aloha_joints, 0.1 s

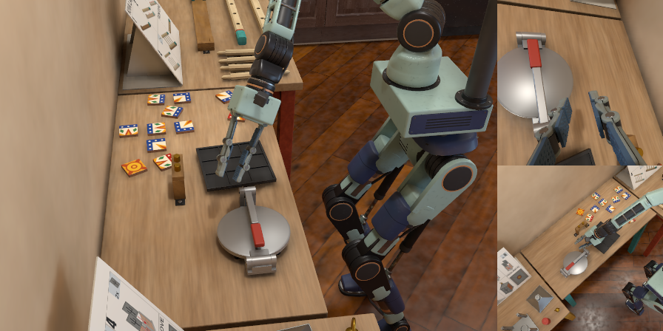R joints 30 48 61 119 85 -17 1, 543 267 137, 41 47 -78, 88 2 47, 30. Torso joints 357. Base. Camera 649 1265 914, -12 -79 -61, -99 14 0
[0.519, 0.833, 1.073, 2.069, 1.482, -0.293, 0.013, 0.22, 0.357, 0.000, 0.000, 0.000]

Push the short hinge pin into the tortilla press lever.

[0.415, 0.757, 1.028, 2.103, 1.173, -0.509, 0.255, 0.22, 0.357, 0.000, 0.000, 0.000]
